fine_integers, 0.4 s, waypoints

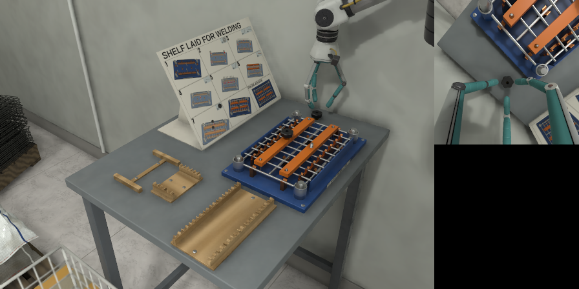R -65 -740 56, 1 0 -100, 79 -62 0, 45, tips 0 -29 199, 25 14 200, -25 15 200. Base. Camera 522 266 640, -20 -81 -55, -96 26 -3
-6521,-74027,5647,-28233,-13754,-112,4482,0,-2887,19927,2489,1437,19952,-2459,1503,19952,0,0,0

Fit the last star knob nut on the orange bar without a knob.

-6239,-73787,2070,-27677,-14756,36,4483,0,-2899,19927,2502,1454,19951,-2471,1547,19942,8,10,1
